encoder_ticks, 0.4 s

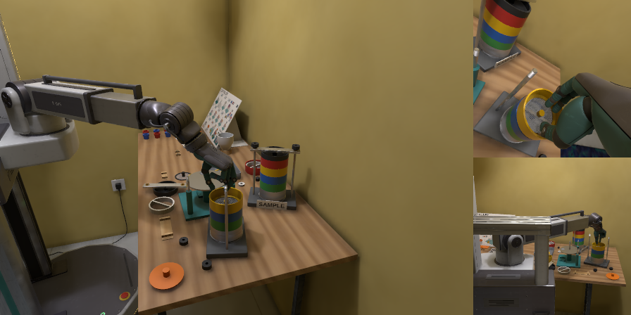R joints 56 90 164 14 -57 -31, 499 -588 969, -5 -4 -100, 86 -51 -2, 25, tips 15 28 121, 24 68 123, 6 68 123, -9 30 73, -18 31 65. Torso joints 672. Base. Camera 204 -1240 1376, 43 80 -40, 88 -47 0
2688,3073,164,2208,1402,1698,25,15,28,121,24,68,123,6,68,123,-9,30,73,-18,31,65,672,0,0,2048

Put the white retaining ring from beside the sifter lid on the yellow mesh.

2735,3076,113,2350,1308,1440,26,15,27,122,24,69,123,7,68,123,-9,31,77,-18,32,69,672,0,0,2048
